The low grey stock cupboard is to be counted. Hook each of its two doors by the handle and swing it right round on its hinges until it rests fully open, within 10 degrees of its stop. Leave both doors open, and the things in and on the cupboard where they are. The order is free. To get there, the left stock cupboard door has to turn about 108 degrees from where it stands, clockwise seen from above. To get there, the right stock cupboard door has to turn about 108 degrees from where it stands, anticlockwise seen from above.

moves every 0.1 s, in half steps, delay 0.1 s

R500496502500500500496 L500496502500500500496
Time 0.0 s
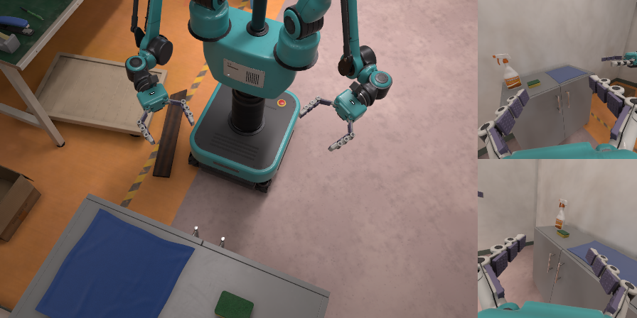C562 R460753403549507413413506451116e458673510 L561740398421507439438488578116e578664494

R500502500502500502500 L496502498502500498500
R502508494506502504483 L487510493506498494483
R505522484515504507500 L473528482511496487500
R510536471525506510482 L455548467517494481484
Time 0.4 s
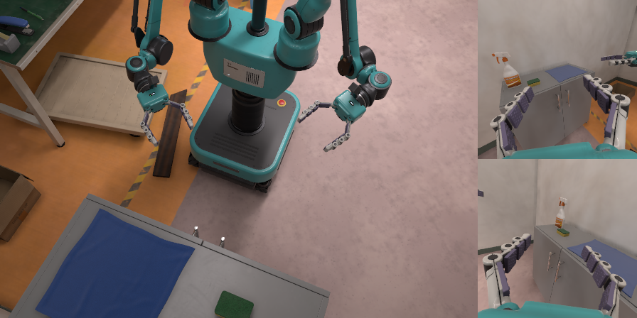C562 R461754402549509413413506451099e458673510 L560741397422510438438488577099e578664494

R513552461531506514500 L441566456522492474500
R517562453533508516481 L430578447524492472481
R516568447533508516500 L425584441526492470500
R518570447535508515481 L423586440526492470481
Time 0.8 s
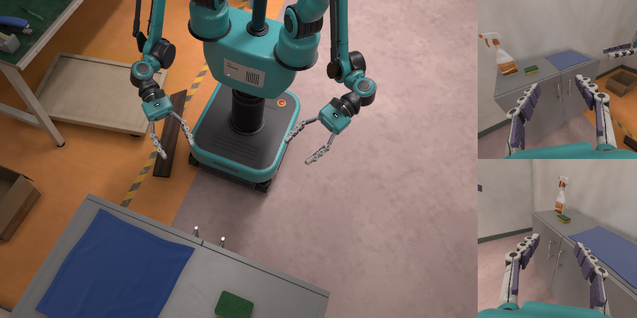C562 R463763395545528415411507456070e461673509 L550753389427527438433487573070e574664492

R518570447535508517500 L423588440526490470500
R518570447535508517481 L421588442526490470481
R518568447535510517500 L421586442526490470500
R518568447535510517493 L421586440526492470493
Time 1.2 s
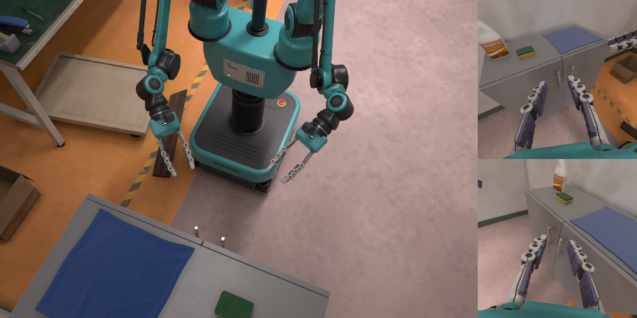C562 R466776386538548421408507461040e464675504 L537768379436548440428488568039e569666484

R518568448533510516500 L421586440526492470500
R518568448533508516500 L423588440526490470500
R518570448533508516500 L421586440526490470500
R518570447535508517500 L421586440526490470500
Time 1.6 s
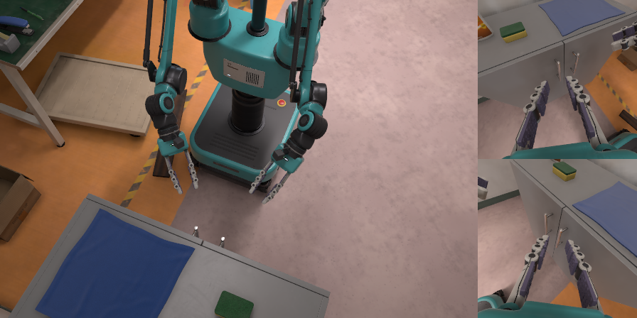C562 R469788377529566431406506467036e468680496 L524784368448567446423491563036e562671474

R518568448535508517500 L421584442524492470500
R518566448535508517500 L425584441524492470500
R515560455533508516500 L432576447524492472500
R513552461531508516500 L441564456522492472500
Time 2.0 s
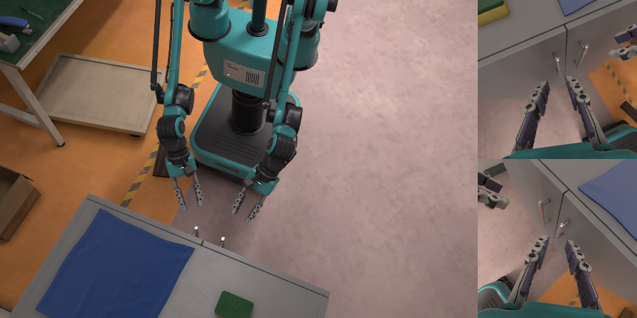C562 R472800367519581445404503472036e471688487 L511799358463582455419495558036e552680462

R510538471525506512500 L453548467518494477500
R507524481519506509500 L468532480513494483500
R503512492510504505500 L481516489507496491500
L492506497504498496500
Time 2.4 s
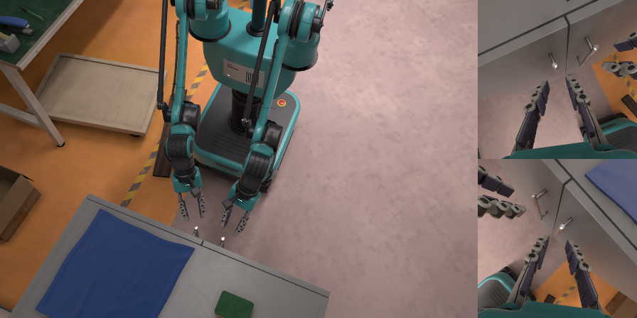C562 R474807362511589457403501476036e474697479 L504807352475590463416500555036e544689455

hold
hold
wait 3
R500494502 L498492502
hold
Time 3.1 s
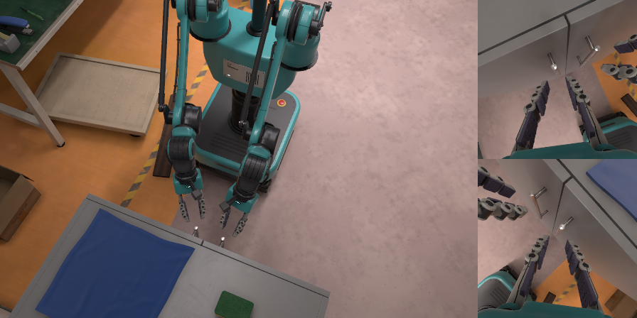C562 R474807362510590458403500476036e475698478 L503808352477590464416500555036e543691453

hold
hold
R500500500 L498500500
R499518490 L493518492
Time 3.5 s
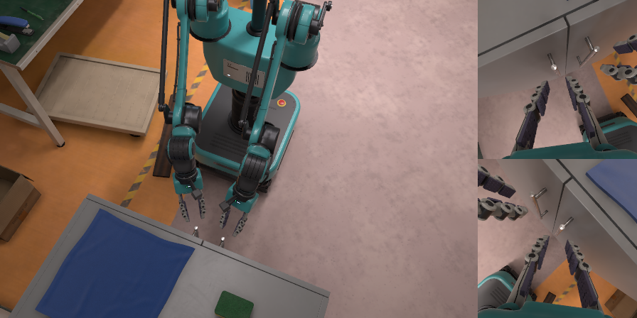C562 R474807362510590458403500476036e475698479 L503807352477590464416500555036e543691454

R498540478 L487540481
R501564466 L480564471
R503578460 L475578466
R505576464 L476576470
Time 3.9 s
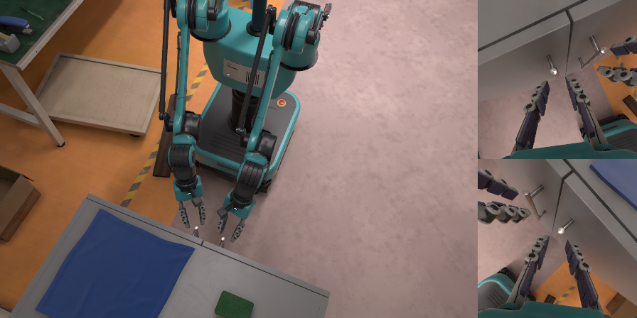C562 R474815358510590458403500476036e475704475 L501815348477590464416500555036e541696450

R506564469 L480566473
R504544480 L487546483
R503526488 L491528491
R502512496 L496512496
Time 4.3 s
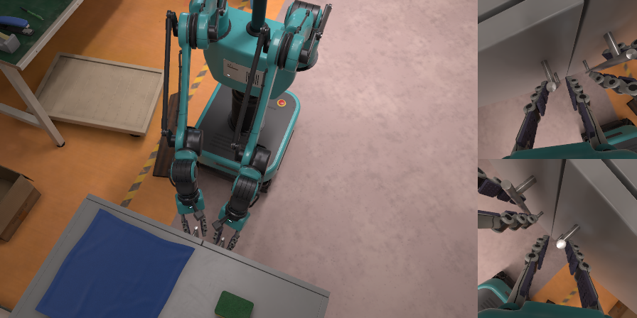C562 R475826353510590458403500476036e475716469 L498826344477591464416500555036e538707444

hold
hold
R500496502500500500488 L500498500498500500488
hold
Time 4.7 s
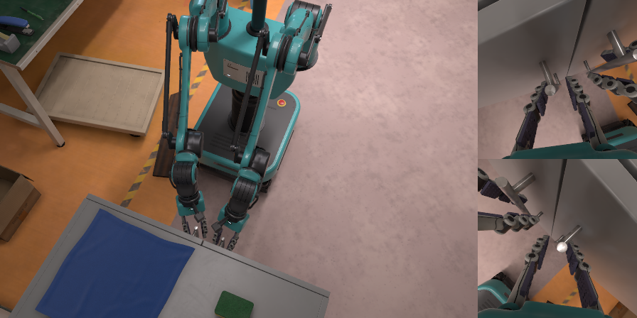C562 R475827352510590458403500476036e475718469 L497828343477590464416500555036e538709443

L500496502
hold
hold
hold
R500496502500500500476 L500496502500500500476
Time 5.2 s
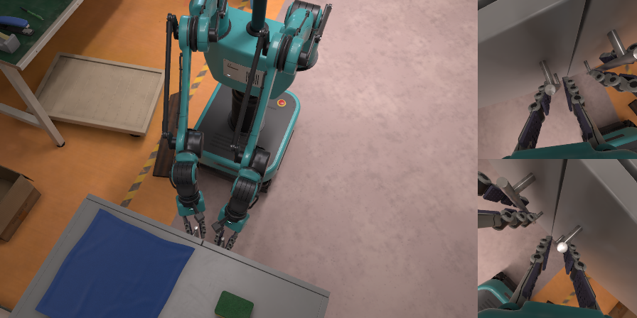C562 R475827352510590458403500476024e475718469 L497828343477590464416500555024e538709443

hold
hold
L498496502
hold
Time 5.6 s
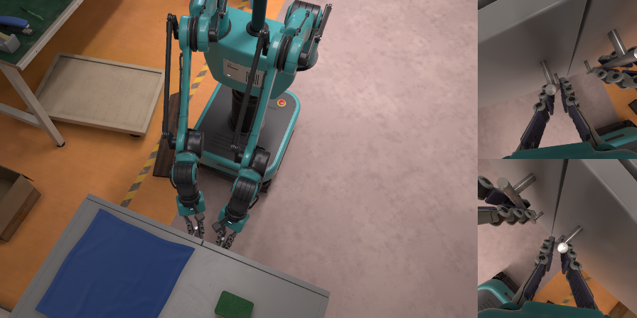C562 R476827352510590458403500476012e475718469 L497828343477590464416500554011e538709443

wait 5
R499496508500498500500 L503496508500502500500
R501496518498494500500 L507496516
R507496536498486500500 L516496531502506500500
R510496553498478500500 L526496548502508498500
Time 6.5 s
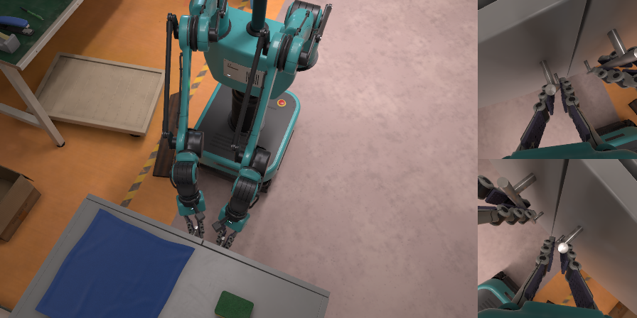C562 R476827353511590458403500475012e475717469 L498828344476590464417500555011e538708443

R512496575500468500500 L543496567504510498500
R511496597500460500500 L556496584504512498500
R509496616502452502500 L571496593506514496500
R503496626502450502500 L584496598504514496500
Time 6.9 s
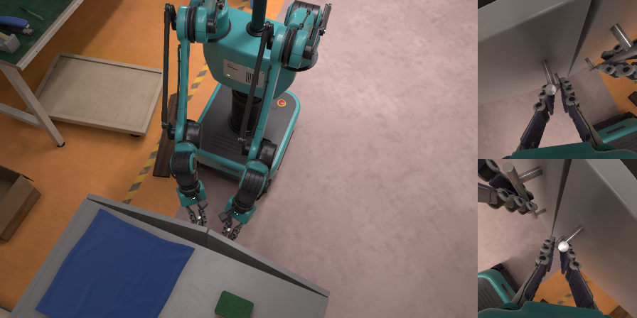C562 R478827363518589459408500461012e474710472 L503828352474590466420500560011e541703445

R496496631502450502500 L591496595504514496500
R488496633502452502500 L599496589502514498500
R480496634502454502500 L604496582502514498500
R472498632502458502500 L608496576502514498500
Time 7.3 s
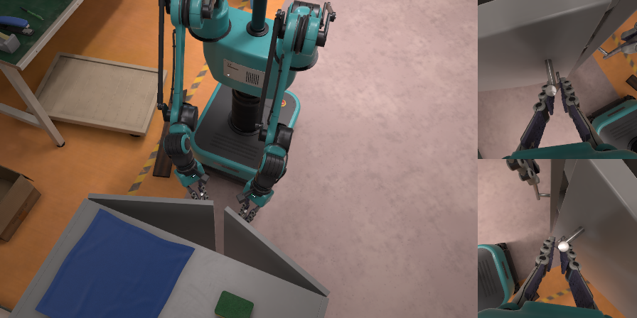C562 R478827384528590466423500437012e470701477 L518828368472591470426500567012e548695448

R464498629502462504500 L614496570502514498500
R457498628502464504500 L617496561502512498500
R449498624502468504500 L622496553500512498500
R441498623502470504500 L624496547500510498500
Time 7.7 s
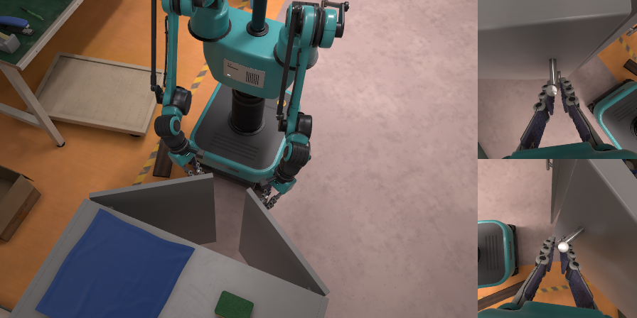C562 R474827405535590474440500420012e465695482 L536828380470592474433499574011e559691450

R433498617502474504500 L627496539498510498500
R426498614502478504500 L631496530498510498500
R420498608500482504500 L632496520498508500500
R414498605500484504500 L633496512498508500500
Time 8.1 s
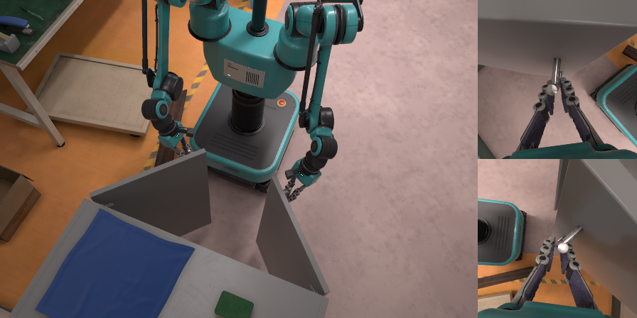C562 R464827425538591481453500411012e458692487 L557828388468592476438499579012e571690451

R407498599500488502500 L633496504498508500500
R403498594 L632496496498506500500
R398498586502498502500 L633496486496506500500
R392498580502502502500 L633496478496506500500
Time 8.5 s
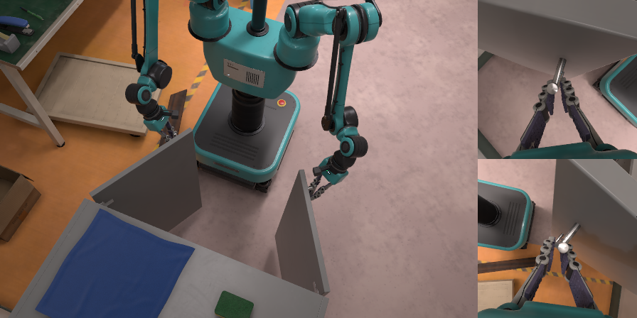C562 R449827442539591484461500408012e448690494 L578827390466591478443498582012e585691453

R387498573502506502500 L630498468496506500500
R383498567500510502500 L629498460496504500500
R380498559498516502500 L627498452496504500500
R375498551498520502500 L622498445496504500500
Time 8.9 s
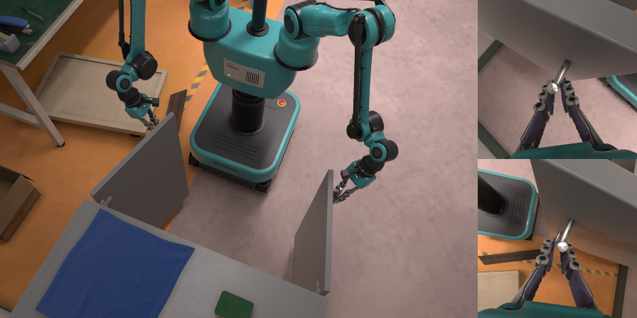C562 R432827454538591484460501408012e438690501 L600827386464591479448498585012e596696454

R375498543500526500500 L618498439498504502500
R374498535500528500500 L609498434498504502500
R384498525498530498500 L599498432496502502500
R395498516498530498500 L583498436496502502500
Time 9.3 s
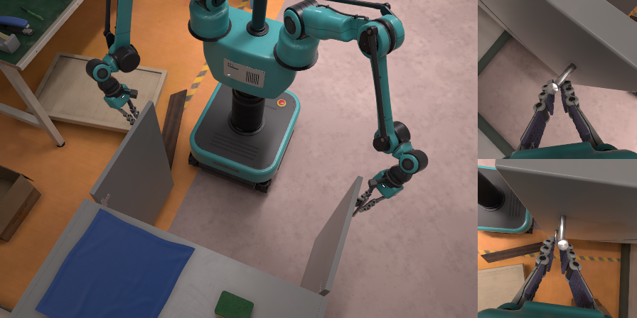C562 R412827462536591480449501414012e428691509 L620827378462591480450498587011e605704453

R412498509498528498500 L566498445
R428498503496526498500 L551498452496500502500
R448498500496520498500 L536498465
R466498497498514498500 L522498474
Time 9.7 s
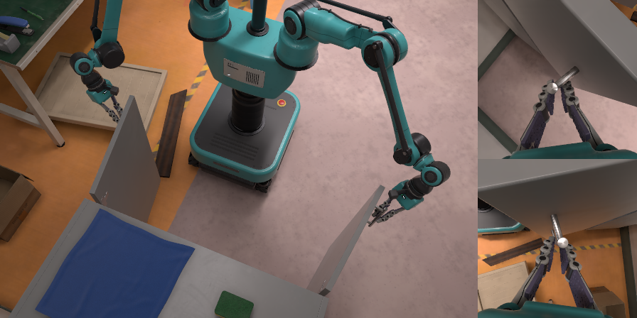C562 R396827465534590474437501423012e422694514 L633827368461590480452498588012e610714451

R480498496 L511498485
hold
R496498494498504500500
hold
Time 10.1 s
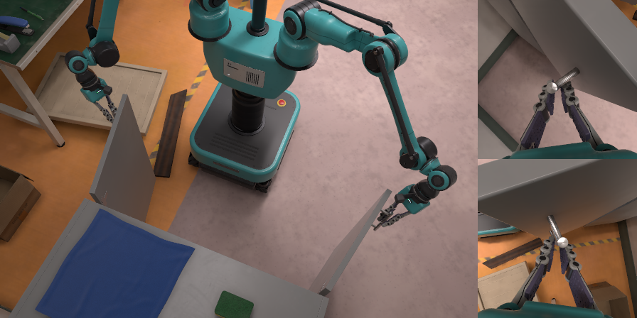C562 R392827466533590472433502426012e421695515 L636827366460590480453499588011e611717450

hold
R500498500500500500500 L500496500500500500500
hold
hold
hold
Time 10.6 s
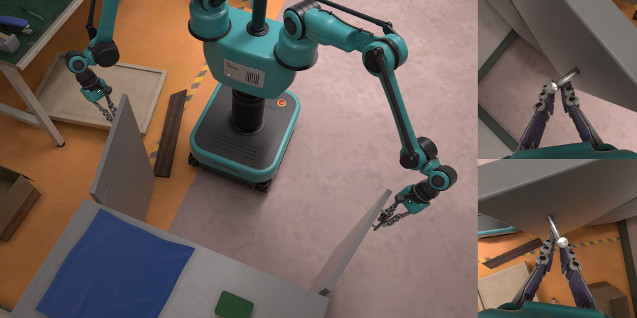C562 R392827466533590472433502426012e421695515 L636827365460590480453499588011e611717450

R500498502 L500496502
hold
hold
hold
R500498502500500500513 L500496502500500500513
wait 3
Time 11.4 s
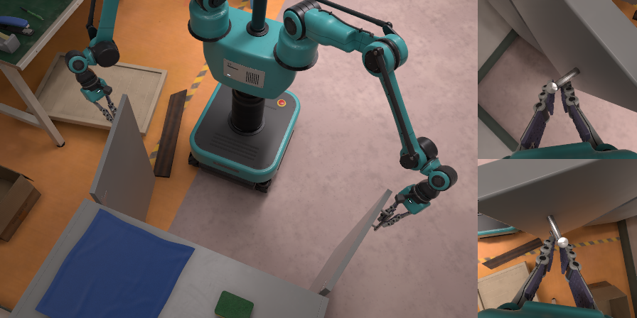C562 R392827466533590472433502426012e421694515 L636827365460590480453499588011e611717450

hold
hold
hold
hold
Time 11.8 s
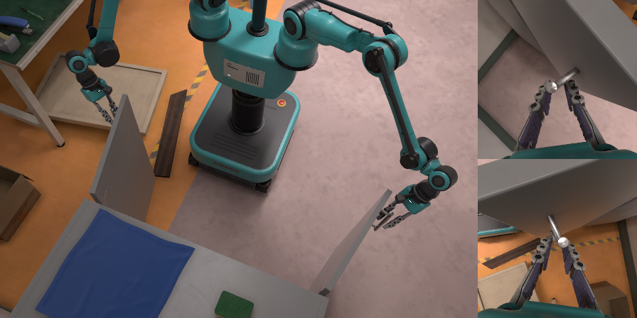C562 R392827466533590472433502426025e421694515 L636827366460590480453499588024e611717450

hold
R494496502 L502494502
R488494503498502500500 L508494503
R477484512 L521484510498498500500
R464470527 L538470521
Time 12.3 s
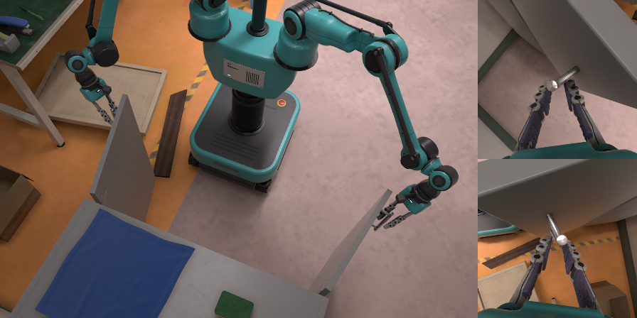C562 R391826466533590472432502426025e421694515 L637827366460590480453499588024e612717451

R453448542 L554446530
R444424550 L565422535
R442402550 L567400537
R445386548 L563384535
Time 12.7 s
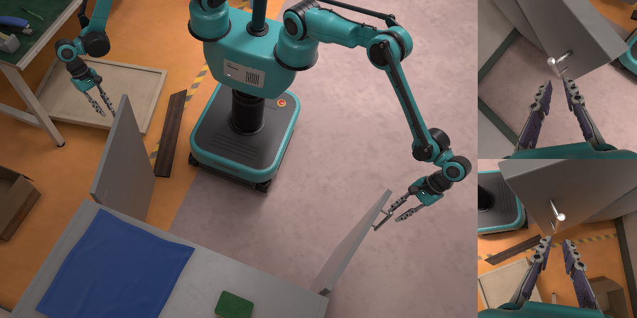C562 R383817472533590471432501427025e421691520 L646818370460589479452499588024e614713454

R455376543 L553374534
R467372541500500500521 L541370533500500500521
R483380539 L527378536
R497394540500500500540 L515392539500500500540
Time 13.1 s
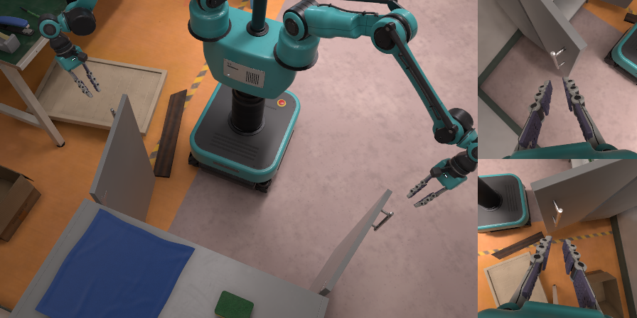C562 R375797479533590471432501427025e428681529 L655798376460589479452499588025e615704461

R507416536500500500540 L505416538500500500540
R510442529500500500530 L498440532500500500520
R507466519 L498464522
R505482510 L497480512
